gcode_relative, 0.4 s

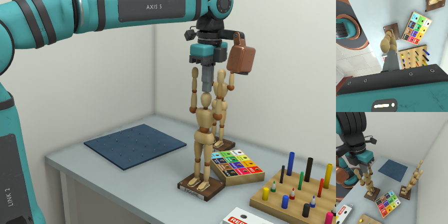R 548 -122 322, 0 0 -100, 100 -1 0, 0. Camera -200 -627 577, 71 61 -34, 66 -75 2

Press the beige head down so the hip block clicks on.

G91 G1 X-0.1 Y0.2 Z-8.7
